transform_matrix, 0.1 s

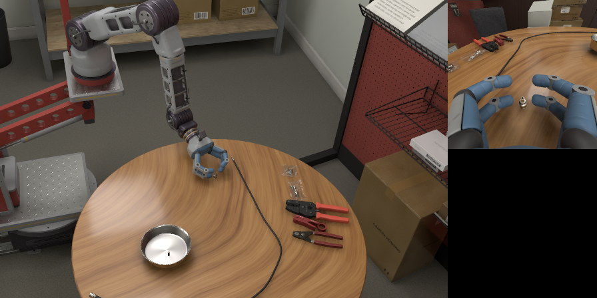R 638 -610 37, 32 -88 -35, -94 -33 -4, 29, tips 18 -22 131, 18 23 131, -18 22 131, -18 -23 131. Camera 230 -1805 1256, 25 71 -66, 95 -30 5
matrix: 0.082 -0.944 0.321 0.638 -0.346 -0.329 -0.879 -0.610 0.935 -0.040 -0.353 0.037; gripper: 0.029; thumb: 0.018 -0.022 0.131; index: 0.018 0.023 0.131; middle: -0.018 0.022 0.131; ring: -0.018 -0.023 0.131

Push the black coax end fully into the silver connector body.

matrix: 0.059 -0.942 0.332 0.641 -0.502 -0.315 -0.805 -0.604 0.863 -0.119 -0.491 0.056; gripper: 0.030; thumb: 0.018 -0.023 0.131
